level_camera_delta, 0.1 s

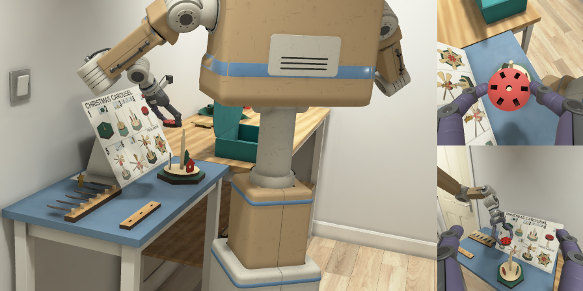R 174 214 2005, -98 7 -19, -18 2 98, 126, tips 0 -74 146, 0 74 147. L -124 459 1926, 43 77 47, 74 0 -68, 53, tips 0 33 145, 0 -36 146. Base. Camera 1467, 2 27 96, 100 -7 0

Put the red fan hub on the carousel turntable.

R500500500 L503501503500500500485t500472490i500541485 B500500500
